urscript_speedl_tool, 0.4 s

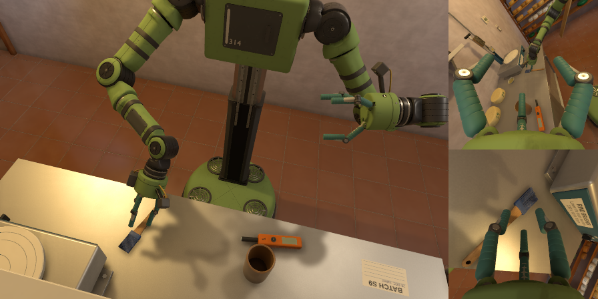R -196 831 386, -32 76 -56, -38 -64 -66, 50. L 257 478 495, -99 12 5, 7 13 99, 102. Camera 883, 5 79 62, 100 -6 0

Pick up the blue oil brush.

speedl(in_tool([0.007, -0.009, 0.013, -0.03, 0.00, 0.00]), a=5) # right
rq_move(131) # right
speedl(in_tool([0.000, 0.000, 0.000, 0.00, 0.00, 0.00]), a=5) # left
rq_move(0) # left
